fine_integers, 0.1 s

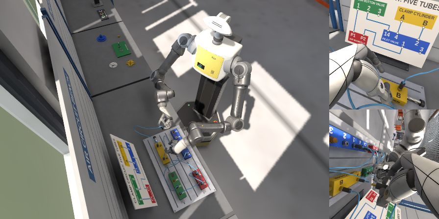R 675 28 207, 83 17 -53, -18 98 4, 2, tips 18 38 122, 19 62 123, 7 49 67, -11 47 60. L 737 125 144, 12 -70 -71, -99 -17 -1, 15, tips 16 -29 122, 18 -72 123, 7 -47 80, -11 -44 71. Base. Camera 1142 438 1406, -42 -35 -84, -64 76 0
67523,2753,20709,-1630,21259,1490,182,1757,3757,12176,1886,6208,12342,706,4911,6718,-1074,4685,6022,73687,12468,14365,19251,-16285,8040,1475,1612,-2888,12216,1780,-7240,12343,695,-4726,8025,-1072,-4364,7142,0,0,0

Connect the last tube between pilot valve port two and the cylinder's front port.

64363,7064,16942,-1711,21189,1555,9,1458,4959,11765,2096,5084,11791,706,4909,6651,-1073,4682,6029,72056,18523,16725,19010,-16452,7951,1479,1646,-2901,12219,1775,-7218,12342,695,-4692,8028,-1072,-4350,7109,-11,-17,1
